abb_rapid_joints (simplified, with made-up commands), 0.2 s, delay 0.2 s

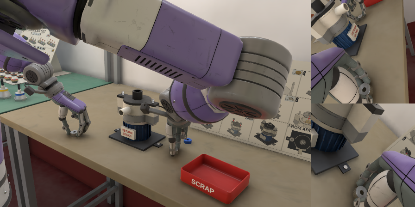R joints 69 51 -91 103 33 -41 50, 459 -148 16, 0 0 -100, 91 42 0, 21, tips 15 28 124, 24 64 125, 5 63 125, -11 43 56. L joints 87 63 -120 115 49 -19 18, 350 173 16, 0 0 -100, -56 83 0, 21, tips 15 -27 124, 24 -62 126, 7 -64 125, -11 -43 55. Torso joints 520. Base. Camera -167 -525 416, 77 55 -33, 59 -81 3
T_ROB_R: MoveAbsJ [69.4,50.7,-91.4,102.9,33.1,-41.1,50.0], v10, fine, tool0;
T_ROB_R: g_MoveTo 21.1;
T_ROB_R: Set_thumb [14.9,27.8,124.3];
T_ROB_R: Set_index [23.9,64.3,125.2];
T_ROB_R: Set_middle [5.3,63.4,125.0];
T_ROB_R: Set_ring [-10.8,43.1,55.8];
T_ROB_L: MoveAbsJ [86.9,63.0,-120.0,114.6,48.7,-18.8,17.8], v10, fine, tool0;
T_ROB_L: g_MoveTo 21.0;
T_ROB_L: Set_thumb [14.6,-27.0,124.4];
T_ROB_L: Set_index [24.3,-61.7,125.8];
T_ROB_L: Set_middle [7.2,-64.3,124.8];
T_ROB_L: Set_ring [-10.8,-43.3,55.1];
Set_torso [520.4];
Set_base [0.0,0.0,0.0];

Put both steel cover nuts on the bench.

T_ROB_R: g_MoveTo 34.5;
T_ROB_R: Set_thumb [14.8,22.7,124.2];
T_ROB_R: Set_index [24.0,71.6,125.3];
T_ROB_R: Set_middle [5.8,71.7,125.0];
T_ROB_R: Set_ring [-10.3,40.6,61.3];
T_ROB_L: g_MoveTo 43.2;
T_ROB_L: Set_thumb [14.6,-16.3,124.4];
T_ROB_L: Set_index [24.2,-76.5,125.7];
T_ROB_L: Set_middle [6.5,-76.9,124.8];
T_ROB_L: Set_ring [-10.8,-41.8,60.2];
